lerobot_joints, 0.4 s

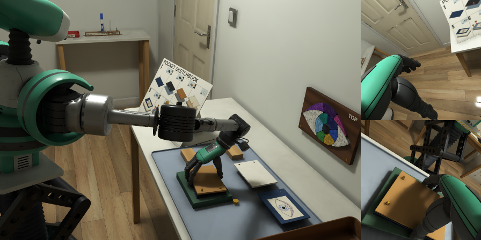R joints 94 51 -110 59 -58 100 38, 458 -388 46, -5 -4 -100, -84 55 2, 96, tips 4 -11 122, 23 105 123, 3 105 122, -15 105 118, -30 108 100. L joints 7 75 50 113 83 -104 12, 383 457 387, 0 0 -100, -100 0 0, 96, tips 15 12 123, 21 -106 124, 4 -106 125, -13 -107 122, -28 -104 102. Torso joints 227. Base. Camera -329 -978 771, 66 60 -45, 69 -72 3
{"right_j1.pos": 93.6, "right_j2.pos": 51.0, "right_j3.pos": -110.5, "right_j4.pos": 58.8, "right_j5.pos": -58.3, "right_j6.pos": 100.0, "right_j7.pos": 38.1, "right_grip.pos": 100, "right_thumb_x.pos": 3.7, "right_thumb_y.pos": -10.5, "right_thumb_z.pos": 122.0, "right_index_x.pos": 22.8, "right_index_y.pos": 105.5, "right_index_z.pos": 122.5, "right_middle_x.pos": 3.0, "right_middle_y.pos": 104.9, "right_middle_z.pos": 121.6, "right_ring_x.pos": -14.8, "right_ring_y.pos": 104.7, "right_ring_z.pos": 118.5, "right_little_x.pos": -29.8, "right_little_y.pos": 107.8, "right_little_z.pos": 100.1, "left_j1.pos": 6.6, "left_j2.pos": 75.1, "left_j3.pos": 49.9, "left_j4.pos": 113.2, "left_j5.pos": 83.2, "left_j6.pos": -103.7, "left_j7.pos": 11.8, "left_grip.pos": 100, "left_thumb_x.pos": 15.0, "left_thumb_y.pos": 12.0, "left_thumb_z.pos": 123.1, "left_index_x.pos": 21.1, "left_index_y.pos": -105.7, "left_index_z.pos": 124.2, "left_middle_x.pos": 4.0, "left_middle_y.pos": -106.2, "left_middle_z.pos": 125.3, "left_ring_x.pos": -12.6, "left_ring_y.pos": -106.9, "left_ring_z.pos": 121.5, "left_little_x.pos": -28.1, "left_little_y.pos": -104.4, "left_little_z.pos": 102.2, "t1.pos": 226.9, "forward.pos": 0.0, "left.pos": 0.0, "turn_left.pos": 0.0}

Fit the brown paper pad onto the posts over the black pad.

{"right_j1.pos": 93.6, "right_j2.pos": 51.0, "right_j3.pos": -110.5, "right_j4.pos": 58.8, "right_j5.pos": -58.3, "right_j6.pos": 100.0, "right_j7.pos": 38.1, "right_grip.pos": 100, "right_thumb_x.pos": 3.4, "right_thumb_y.pos": -12.4, "right_thumb_z.pos": 120.7, "right_index_x.pos": 22.9, "right_index_y.pos": 109.7, "right_index_z.pos": 120.1, "right_middle_x.pos": 3.0, "right_middle_y.pos": 109.1, "right_middle_z.pos": 119.4, "right_ring_x.pos": -14.9, "right_ring_y.pos": 108.7, "right_ring_z.pos": 118.4, "right_little_x.pos": -29.8, "right_little_y.pos": 111.1, "right_little_z.pos": 97.7, "left_j1.pos": 6.6, "left_j2.pos": 75.1, "left_j3.pos": 49.9, "left_j4.pos": 113.1, "left_j5.pos": 83.2, "left_j6.pos": -103.7, "left_j7.pos": 11.8, "left_grip.pos": 100, "left_thumb_x.pos": 15.0, "left_thumb_y.pos": 12.0, "left_thumb_z.pos": 123.1, "left_index_x.pos": 21.1, "left_index_y.pos": -105.7, "left_index_z.pos": 124.2, "left_middle_x.pos": 4.0, "left_middle_y.pos": -106.2, "left_middle_z.pos": 125.3, "left_ring_x.pos": -12.6, "left_ring_y.pos": -106.9, "left_ring_z.pos": 121.5, "left_little_x.pos": -28.1, "left_little_y.pos": -104.4, "left_little_z.pos": 102.2, "t1.pos": 227.0, "forward.pos": -0.1, "left.pos": -0.1, "turn_left.pos": 0.0}
